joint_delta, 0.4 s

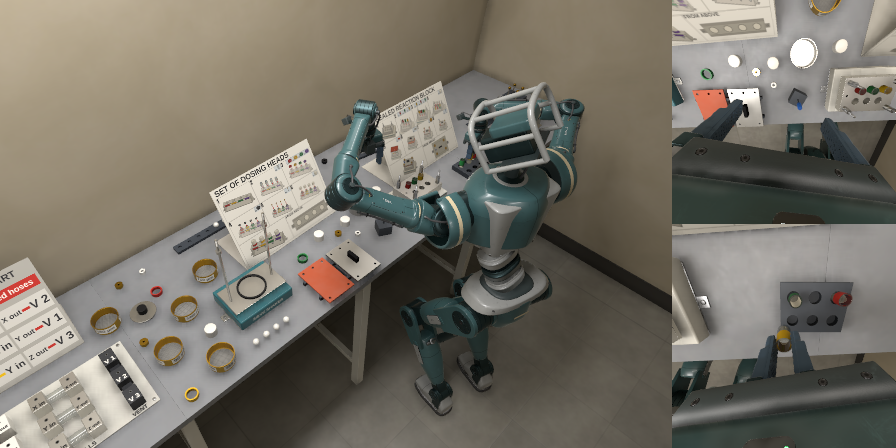R joints 109 55 -106 111 100 -86 29, 426 -243 935, 1 0 -100, 42 -91 0, 20. L joints 145 60 -117 108 -59 103 -135, 373 295 1110, 0 -1 -100, 0 -100 1, 110. Torso joints 330. Base. Camera -699 965 2094, 62 -33 -71, -47 -88 0

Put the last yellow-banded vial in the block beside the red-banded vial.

R576407549484600440564495 L500500500500500500500500
